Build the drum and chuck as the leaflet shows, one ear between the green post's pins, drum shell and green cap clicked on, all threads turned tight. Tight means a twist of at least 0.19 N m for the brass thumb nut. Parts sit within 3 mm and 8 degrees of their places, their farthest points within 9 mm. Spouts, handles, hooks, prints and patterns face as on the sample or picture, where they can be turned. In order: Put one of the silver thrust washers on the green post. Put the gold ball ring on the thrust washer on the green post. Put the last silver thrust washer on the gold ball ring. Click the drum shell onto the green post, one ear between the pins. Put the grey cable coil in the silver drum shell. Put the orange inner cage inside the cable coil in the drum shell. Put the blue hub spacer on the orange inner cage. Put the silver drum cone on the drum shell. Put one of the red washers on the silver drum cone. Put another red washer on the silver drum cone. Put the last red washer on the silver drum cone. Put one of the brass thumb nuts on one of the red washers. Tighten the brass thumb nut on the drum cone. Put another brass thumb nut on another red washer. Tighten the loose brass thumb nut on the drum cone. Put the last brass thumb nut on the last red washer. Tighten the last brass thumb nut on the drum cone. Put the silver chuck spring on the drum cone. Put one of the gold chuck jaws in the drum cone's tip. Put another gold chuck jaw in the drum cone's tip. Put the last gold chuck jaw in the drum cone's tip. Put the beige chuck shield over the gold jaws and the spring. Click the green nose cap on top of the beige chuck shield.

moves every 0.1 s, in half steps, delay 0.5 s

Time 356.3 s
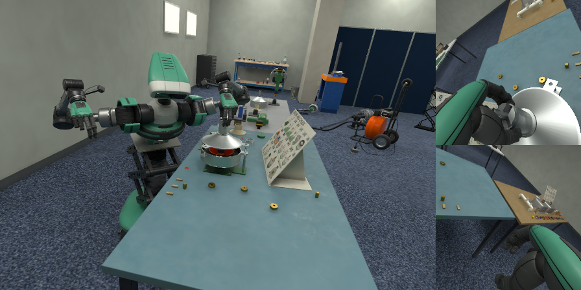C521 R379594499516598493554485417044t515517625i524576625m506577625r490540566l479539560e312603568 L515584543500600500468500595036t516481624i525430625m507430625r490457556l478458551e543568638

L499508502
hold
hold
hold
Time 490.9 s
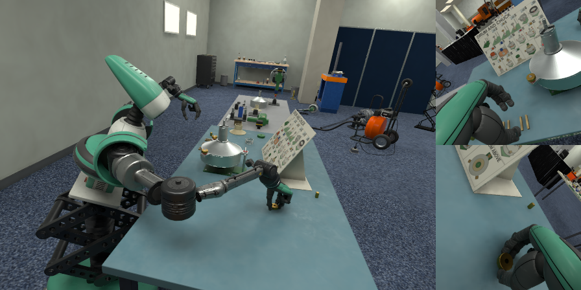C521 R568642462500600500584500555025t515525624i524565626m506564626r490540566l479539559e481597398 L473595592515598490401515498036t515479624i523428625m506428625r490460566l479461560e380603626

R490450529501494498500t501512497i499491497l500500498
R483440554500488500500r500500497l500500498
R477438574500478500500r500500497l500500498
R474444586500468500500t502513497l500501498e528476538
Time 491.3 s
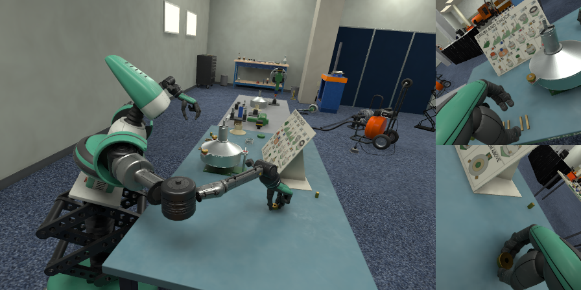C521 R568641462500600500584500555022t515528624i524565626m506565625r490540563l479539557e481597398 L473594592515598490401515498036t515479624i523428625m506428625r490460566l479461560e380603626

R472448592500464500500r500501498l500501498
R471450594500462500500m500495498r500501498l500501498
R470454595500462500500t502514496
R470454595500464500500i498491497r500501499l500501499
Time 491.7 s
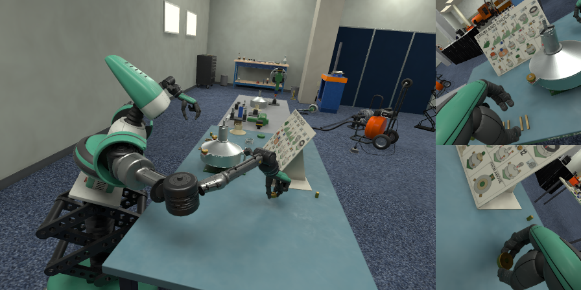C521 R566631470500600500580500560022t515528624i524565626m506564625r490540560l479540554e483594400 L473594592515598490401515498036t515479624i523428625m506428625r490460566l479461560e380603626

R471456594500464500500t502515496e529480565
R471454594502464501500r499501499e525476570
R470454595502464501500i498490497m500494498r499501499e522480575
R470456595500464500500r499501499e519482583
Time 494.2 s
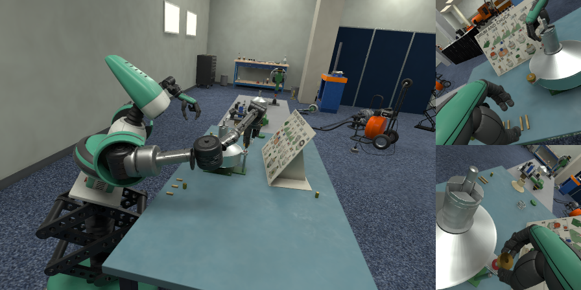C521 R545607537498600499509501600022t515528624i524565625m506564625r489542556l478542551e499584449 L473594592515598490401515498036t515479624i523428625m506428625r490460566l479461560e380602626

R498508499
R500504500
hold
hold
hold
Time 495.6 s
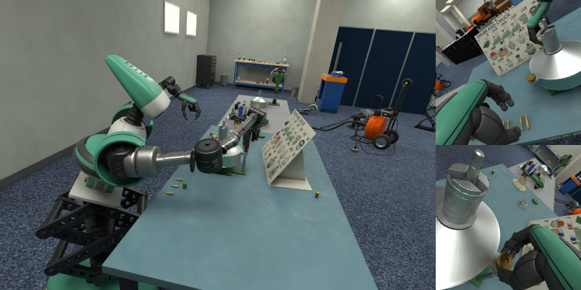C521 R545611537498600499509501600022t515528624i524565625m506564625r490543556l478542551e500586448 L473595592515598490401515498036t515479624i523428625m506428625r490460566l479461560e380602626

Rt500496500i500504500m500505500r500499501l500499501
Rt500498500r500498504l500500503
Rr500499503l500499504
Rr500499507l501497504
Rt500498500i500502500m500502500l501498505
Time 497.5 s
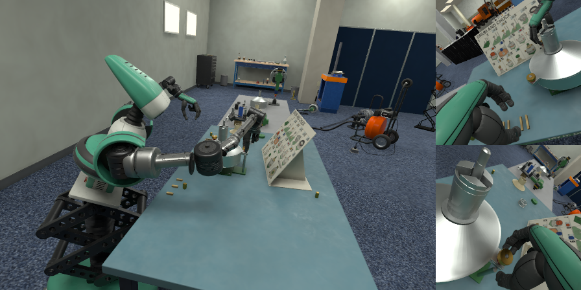C521 R545611535500600500509500600038t515521625i524575626m507573626r490541566l479539560e500587445 L473595592515598490401515498036t515479624i523428625m506428625r490460566l479461560e380602626

R467496485i501495499
R460498495i501499500
R456500504i501502501
R458500513i501504501
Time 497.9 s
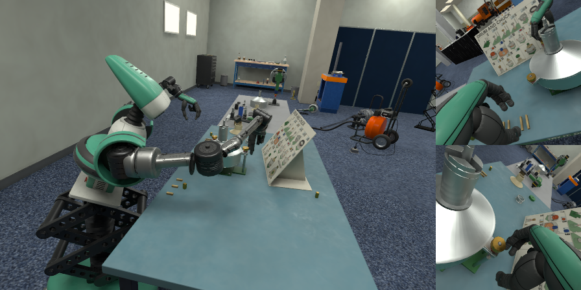C521 R550611530500600500509500600038t515521625i523575626m506572625r490541566l479539560e500587444 L473595592515598490401515498036t515479624i523428625m506428625r490460566l479461560e380603626

R462500520500498500500i500504501m501506502
R477502528i500504501m501509503
R490502529m501510503
R508504527i500501500m501511503
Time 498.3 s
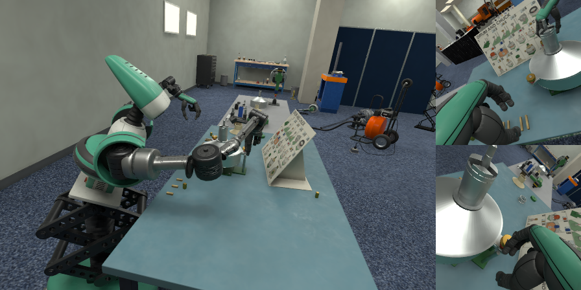C521 R545611526500600500510500600033t515521625i523566624m506572625r490541566l479539560e499587437 L473594592515598490401515498036t515479624i523428625m506428625r490460566l479461560e381603626

R523504523m500509502
R534504513
R540502505e501494527
R541502496m499498500e500494522
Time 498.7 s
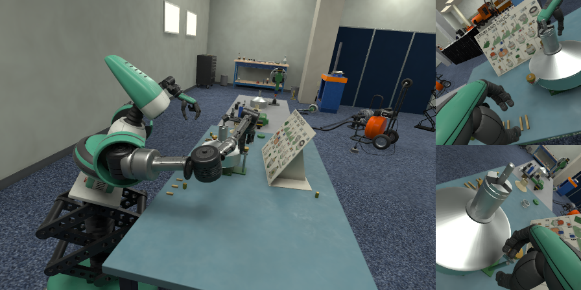C521 R538611528500600501509499600032t515521625i524570625m506566624r490541566l479539560e499587436 L473594592515598490401515498036t515479624i523428625m506428625r490460566l479461560e380603626

R541500489m499496499
R535502480m499495499
R525502473i499493499
R508500470i499491499m500497499
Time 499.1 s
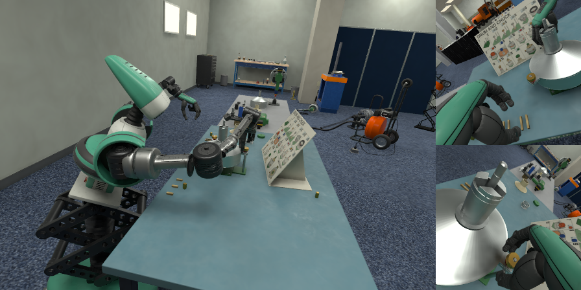C521 R541611534500600500509500600039t515521625i524572625m508578627r490541566l479539560e500587442 L473595592515598490401515498036t515479624i523428625m506428625r490460566l479461560e380603626

R493500471i499490499
R477498477i500491499
R464498485i501494499
R457498495
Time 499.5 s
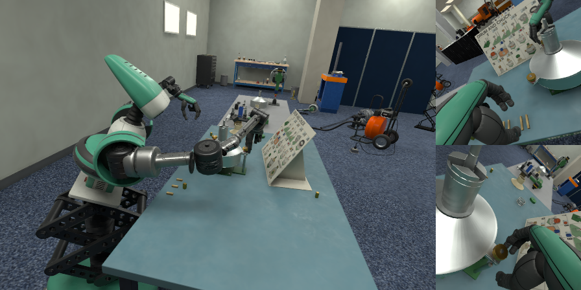C521 R549611533500600501509499600041t515521625i524578626m506575626r490541566l479539560e500587446 L473595592515598490401515498036t515479624i523428625m506428625r490460566l479461560e380602626

R457500503i501502500
R458500513i501504501m501501501e497494486
R461500522i500505501m501505502e498492496
R475500527m501508503
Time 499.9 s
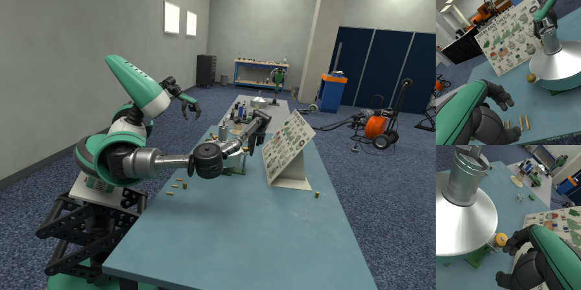C521 R549612527500600501510499600034t515521625i522568625m506572625r490541566l479539560e500588440 L473595592515598490401515498036t515479624i523428625m506428625r490460566l479461560e380602626

R490500529m501510503
R507502526i500501500m501510503
R522506522m501511503
R536506515m500508502
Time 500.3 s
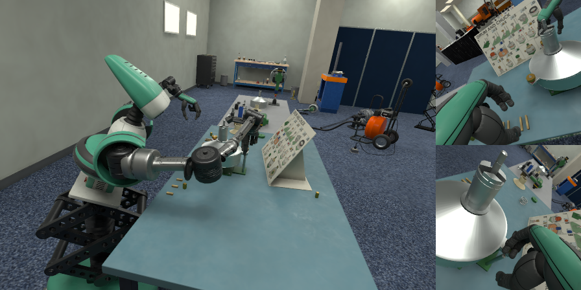C521 R540611527501600501510499600030t515521625i524568625m505565623r490541566l479539560e499587435 L473594592515598490401515498036t515479624i523428625m506428625r490460566l479461560e380602626

R542506509m499503501
R527506513m498499500
R510506521m499496499
R502504518m499495499
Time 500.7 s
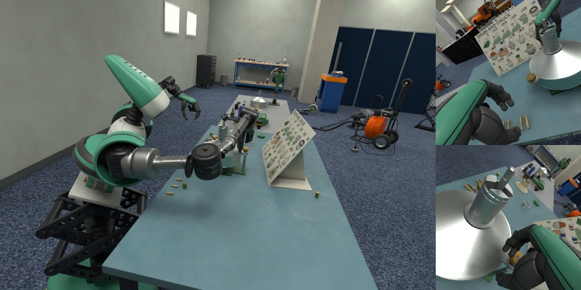C521 R537611532500600500509500600035t515521625i523571625m507570625r490541566l479539560e499587438 L473594592515598490401515498036t515479624i523428625m506428625r490460566l479461560e380602626

Rm500495499
hold
hold
R499500497
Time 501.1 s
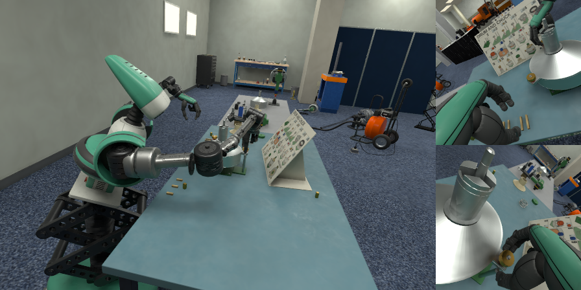C521 R544612535500600500509500600039t515521625i524573625m507578627r490541566l479539560e500587445 L473595592515598490401515498036t515479624i523428625m506428625r490460566l479461560e380602626

Rt500503500i500497500m500496500
Rt500505500i500495500m500494500
Rm500494500
Rt500505500i500495500m500494500
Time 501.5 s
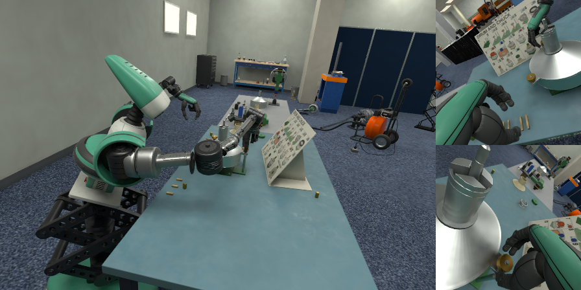C521 R544613538500600500509500600036t515521625i524572625m506573626r490541566l479539560e500587447 L473594592515598490401515498036t515479624i523428625m506428625r490460566l479461560e380602626

Rt499500500i500495500m500494500
Ri500495500m500494500
Rt500503499i500499500m500498499
Rt501515497i499496499m500494497r500500499l500500499
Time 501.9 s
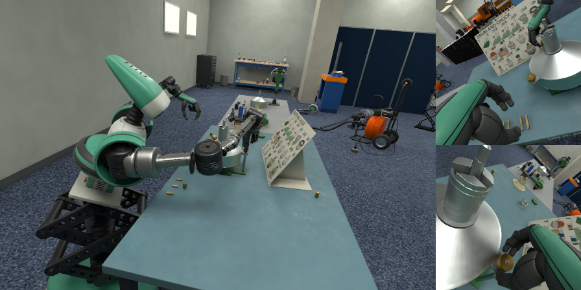C521 R544613537500600500509500600031t515523625i524569625m506569626r490541566l479539560e500587447 L473594592515598490401515498036t515479624i523428625m506428625r490460566l479461560e380602626

Rt502525493i499492497m499490495r500500497l500500497
Rt503531489i498487495m499486493l501500497
Rt503529489r500500497
Rt503529489i498486495m500485493r500500497l501501497
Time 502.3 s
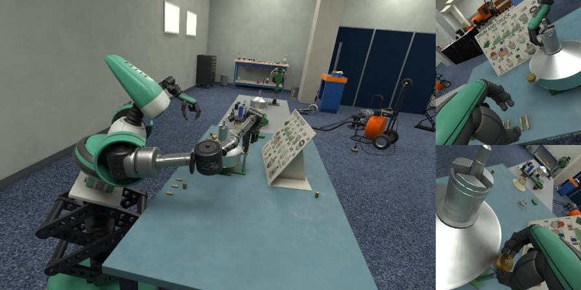C521 R544613537500600500509500600025t515525625i524565626m506565626r490541566l479539560e500587447 L473594592515598490401515498036t515479624i523428625m506428625r490460566l479461560e380602626

Rm500485494
Rr500500497l500500498
Rr500501497l500500498
R497498501500504500500
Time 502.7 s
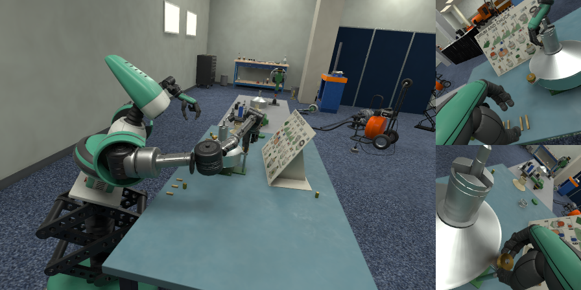C521 R544613537500600500509500600021t515527624i524564625m506564626r490541564l479539557e500587447 L473594592515598490401515498036t515479624i523428625m506428625r490460566l479461560e380602626

R499498502500518500500
R499498502500534500500r500501498l500501498e496482478
R499496502500544500500
R499496502500546500500
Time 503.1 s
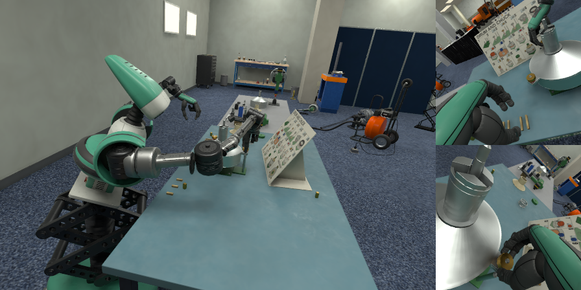C521 R544613537500600500509500600021t516528624i525563625m506563626r490540561l479540554e500587447 L473594592515598490401515498036t515479624i523428625m506428625r490460566l479461560e380602626

R499496502500544500500r500501499l500501499
R499496502502544501500
R498496503501544498500
R496496502501544498500e493472500
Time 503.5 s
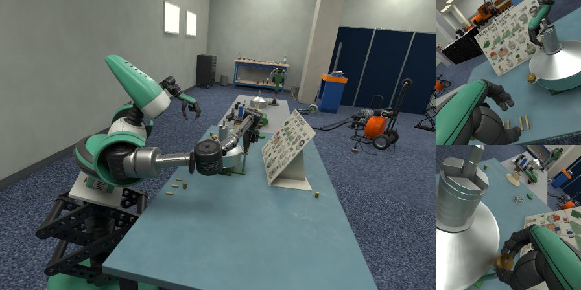C521 R544613537500600500522500598021t515527624i525563625m507563626r490542558l479540553e500586444 L473594592515598490401515498036t515479624i523428625m506428625r490460566l479461560e380602626

R498496503500544500500
R498496503500544500500
R498496503500546500500
R498496503500542500500t506529489
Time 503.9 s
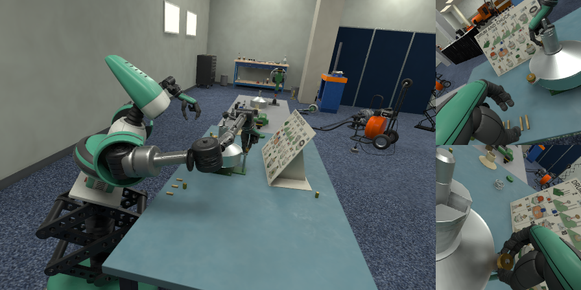C521 R544613537500600500549500587021t515527624i525563625m507563626r490542557l478541551e499582441 L473594592515598490401515498036t515479624i523428625m506428625r490460566l479461560e380602626

R498496503500526500500
hold
hold
R498496503500516500500t507530489e497484512
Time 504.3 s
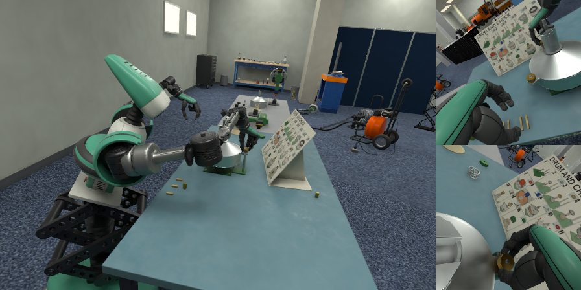C521 R544613537500600500578500563021t514527624i525563625m507563626r490543556l478541551e497577442 L473594592515598490401515498036t515479624i523428625m506428625r490460566l479461560e380602626

R495496504500532500500
R495496504500540500500
R497496505500540500500
R497496505500540500500
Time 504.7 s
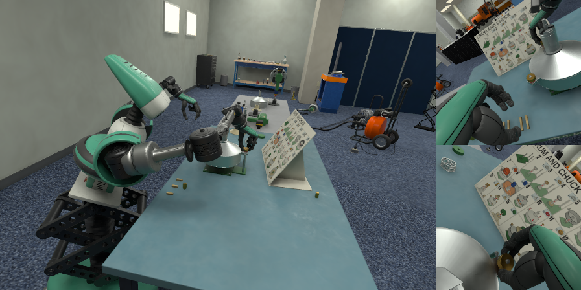C521 R545613537500600500589500546021t514527624i525562625m507563626r490543556l478541551e497574445 L473594592515598490401515498036t515479624i523428625m506428625r490460566l479461560e380602626

R495496504500540500500t508530489m499484493
R495496504499540502500e490486539
R497496505499540502500
R495498504500540500500
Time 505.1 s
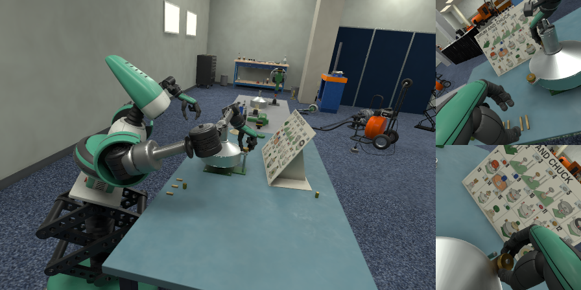C521 R545613537500600500595500532021t514528624i525563625m507564626r490543556l478541551e496572448 L473595592515598490401515498036t515479624i523428625m506428625r490460566l479461560e380603626

R495498504500538500500
R495498504500524500500t510529489i496486495m499483492
hold
hold
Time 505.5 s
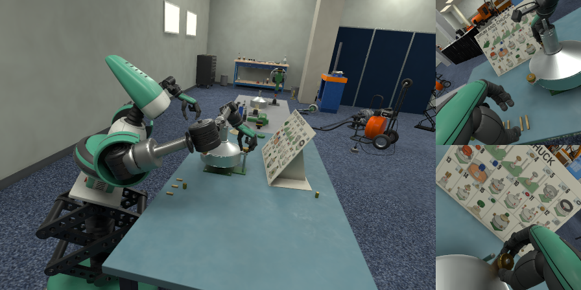C521 R545613537500600500600500499021t513528624i525563625m506564626r490543556l478541551e495570455 L473594592515598490401515498036t515479624i523428625m506428625r490460566l479461560e380602626

R495498504501516503500
R495498504501532503500
R495498504499540502500
R495498504499540502500
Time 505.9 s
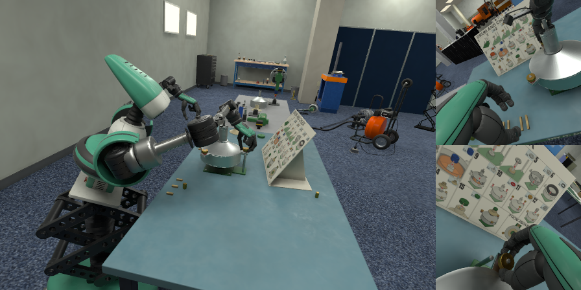C521 R545613537501600500597499475020t513528624i525563625m506564626r490543556l478541551e493569462 L473595592515598490401515498036t515479624i523428625m506428625r490460566l479461560e380602626

R495500504499540502500t512529489
R493500503500538500500
R493500503500524500500
hold
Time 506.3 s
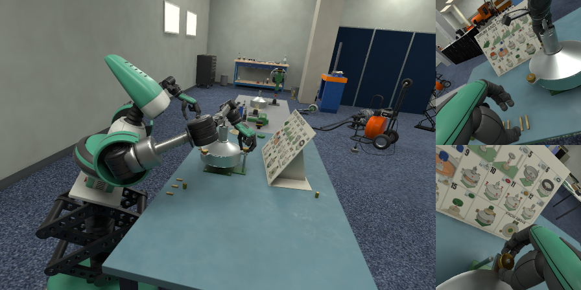C521 R545613537501600500593500463021t513528624i523564625m506564626r490543556l478541551e493569466 L473595592515598490401515498036t515479624i523428625m506428625r490460566l479461560e380602626

R495500504501502503500t515528489
hold
hold
R499498502500500500500
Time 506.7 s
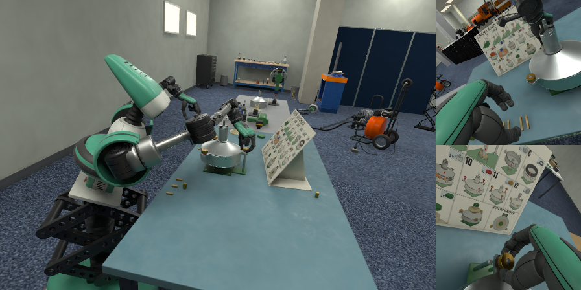C521 R545613537501600500579499439020t511529624i523564625m506564626r490543556l478541551e490571475 L473594592515598490401515498036t515479624i523428625m506428625r490460566l479461560e380602626

hold
hold
hold
R498500503501492503500t513525492i498486496m500486494
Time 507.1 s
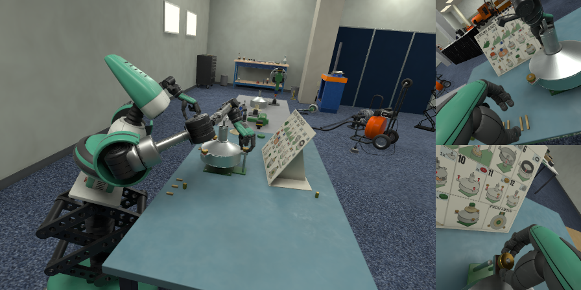C521 R545613537501600500577499436020t512529624i524564625m506564626r490543556l478541551e490572476 L473594592515598490401515498036t515479624i523428625m506428625r490460566l479461560e380602626

R497500505501482503500t506510498i499494499m500494498e511512483 Le500502500
Rt499500500i500501500m500501500
R497500505500496500500t499499500
Rt500498500i500501500m500501500
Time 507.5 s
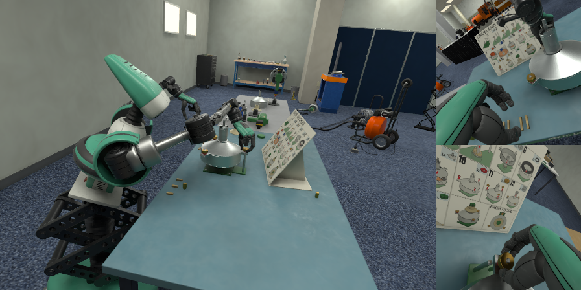C521 R545613537501600500577499437020t512529624i523564625m506564626r490543556l478541551e490572475 L473594592515598490401515498036t515479624i523428625m506428625r490460566l479461560e380602626

Rt501498500i500501500m500501500
Rt501495499i500503499m500504499
Rt501494500i499507499m500507499r500498504l501498503
Rt502496500i499507499r500499504l501498505
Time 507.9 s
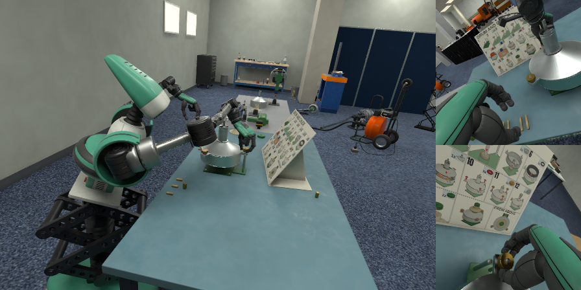C521 R545613537501600500582500443022t512528624i524565626m506565626r490543556l478541551e492573473 L473594592515598490401515498036t515479624i523428625m506428625r490460566l479461560e380602626

Ri500503500r500497505l500499504
Rt502499501i500499501m501500500r500499506l500499505
Rm500498500
Rt501499500m500498500l501500504
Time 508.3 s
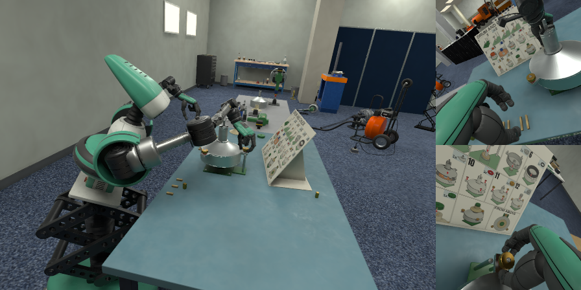C521 R544613537501600500582499443028t512526624i524568626m506568626r490543556l478541551e492573473 L473594592515598490401515498036t515479624i523428625m506428625r490460566l479461560e380602626

Ri500499500m500499500r500500502
Rt501499500
hold
R498496499 L502500501t500503500i500497500m500497500
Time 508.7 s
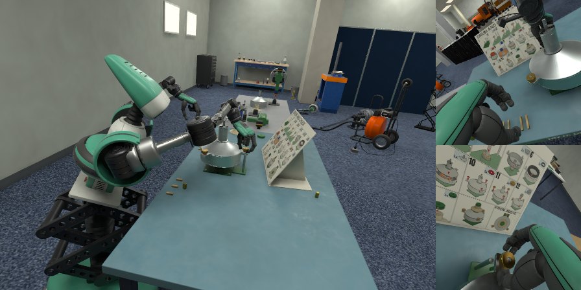C521 R544613538501600500582499443037t514522624i523573626m506574625r490540563l478539557e492573473 L473594592515598490401515498036t515479624i523428625m506428625r490460566l479461560e380602626

R500486500 L513502509t500508500i500492500m500491500
R500474500 L529504517500496500500t500513500i500486500m500486500
R500462500 L552508530497490498500t500511500
R499458497 L573514542494484494500t500507500
R494468487500498500500 L586516548491476492500
R488478471500496500500t499500500 L591518551489470491500
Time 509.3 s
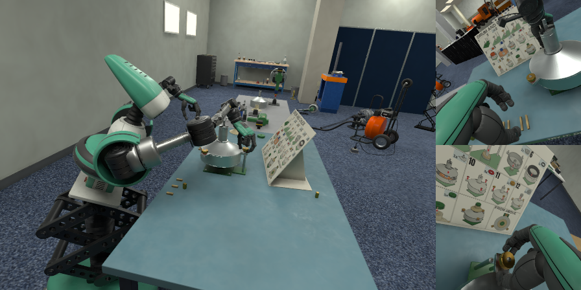C521 R544613537501600500582499443036t515522624i523572626m506572625r490540566l479539560e492573473 L473595592515598490401515498036t515479624i523428625m506428625r490460566l479461560e380602626

R479474445503490499500 L595518552488466489500
R471466425504480498500e510466389 L595518552488466489500
R464460411504472498500e496456370 L594516551488466489500
R461460404504468498500e489472362 L592516552487466491500
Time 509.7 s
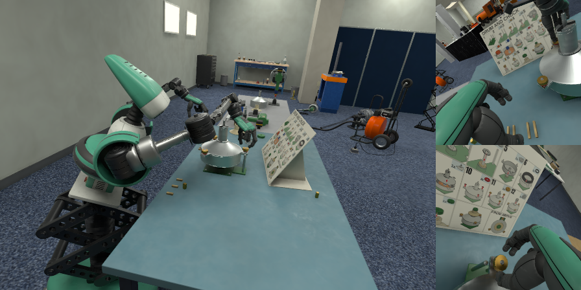C521 R544607537501600500582499443036t516521625i523572626m506572625r490540566l479539560e490570474 L482596597516598489401516493061t515491625i523415626m506414625r490460566l479461560e384599627

R459460403503466495500e482488362 L593516555486468493500
R462460402503464495500 L594520554486468493500
R462458402502464497500 L594518554486466493500
R460460401502464497500 L594518554484466494500e576478491
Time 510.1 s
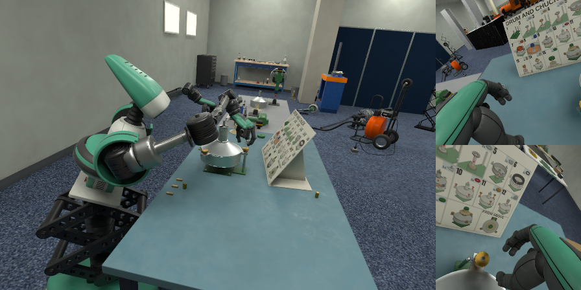C521 R541601529501600501586500448036t515521625i523572626m506572625r490540566l479539560e492566458 L502600608525596485406519471064t515493625i523414625m506414625r490460566l479461560e393595629

R460460401503464495500 L596518555483468493500e579478483
R460460401503466495500 L594518554482468495500
R461460404502466494500 L592526552481468497500
R461460404501466496500 L591532551481468497500
